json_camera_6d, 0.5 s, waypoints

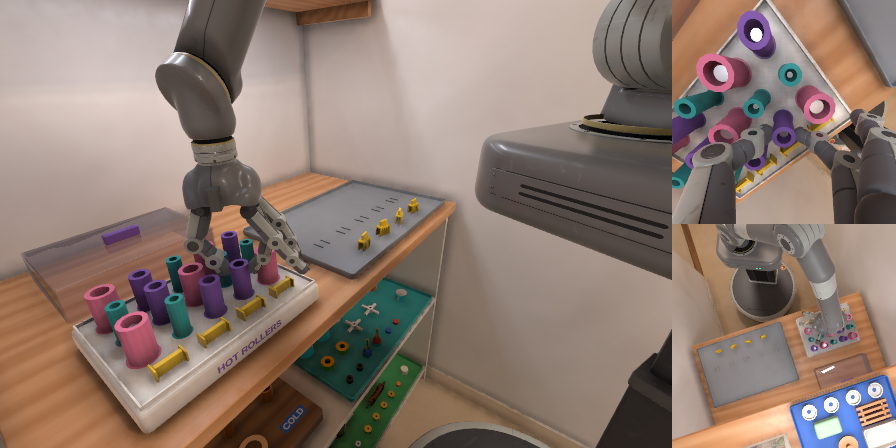R -164 65 543, 5 90 43, 99 -10 10, 25, tips 0 -26 175, 30 95 176, 0 23 178, -30 105 172. Base. Camera 392, -2 -90 -43
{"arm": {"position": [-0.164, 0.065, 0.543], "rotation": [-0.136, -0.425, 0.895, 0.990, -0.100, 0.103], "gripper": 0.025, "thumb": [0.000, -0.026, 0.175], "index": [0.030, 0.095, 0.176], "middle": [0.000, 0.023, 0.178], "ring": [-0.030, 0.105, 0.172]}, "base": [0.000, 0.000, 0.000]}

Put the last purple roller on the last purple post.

{"arm": {"position": [-0.163, 0.054, 0.538], "rotation": [-0.127, -0.424, 0.897, 0.991, -0.102, 0.092], "gripper": 0.040, "thumb": [0.000, -0.035, 0.175], "index": [0.030, 0.103, 0.172], "middle": [0.000, 0.032, 0.178], "ring": [-0.030, 0.111, 0.168]}, "base": [0.000, 0.000, 0.001]}
